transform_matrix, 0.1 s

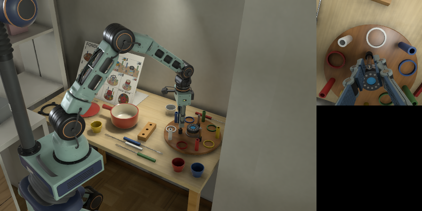R 542 -131 89, 1 0 -100, 62 78 0, 22. Base. Camera -423 -888 997, 61 57 -56, 69 -72 1
matrix: -0.785 0.620 0.010 0.542 0.620 0.785 -0.002 -0.131 -0.009 0.004 -1.000 0.089; gripper: 0.022
base: 0.000 0.000 0.000

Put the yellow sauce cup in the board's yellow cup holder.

matrix: -0.785 0.620 0.011 0.542 0.620 0.785 -0.003 -0.131 -0.011 0.004 -1.000 0.112
